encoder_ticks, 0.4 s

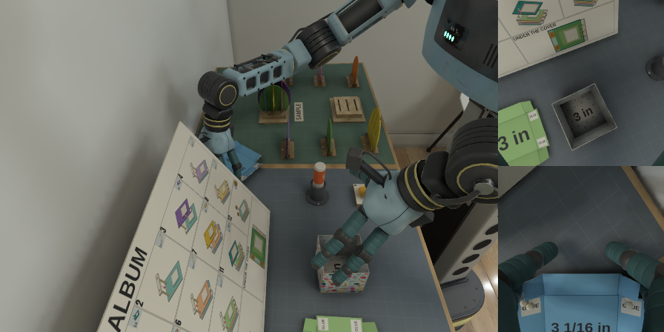R joints 50 12 -43 60 41 -81 83, 617 -110 23, 21 15 -97, 58 -81 0, 39, tips 19 -27 131, 19 28 131, -19 64 131, -19 -64 131. L joints 9 54 -7 135 63 -82 93, 439 200 173, 44 -37 -82, -65 -76 0, 112, tips 19 94 113, 19 -93 114, -19 -93 114, -19 93 114. Torso joints 697. Base. Camera 612 460 600, -10 -70 -71, -97 22 -8
2621,2185,1558,2733,2511,1131,2993,39,19,-27,131,19,28,131,-19,64,131,-19,-64,131,2148,2657,1970,3585,2761,1113,3108,112,19,94,113,19,-93,114,-19,-93,114,-19,93,114,697,0,0,2048

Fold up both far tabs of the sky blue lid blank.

2623,2185,1559,2735,2511,1127,2993,23,19,-20,129,19,18,128,-19,49,134,-19,-48,134,2148,2657,1969,3585,2761,1114,3108,112,19,94,113,19,-94,113,-19,-94,113,-19,94,113,697,0,0,2048
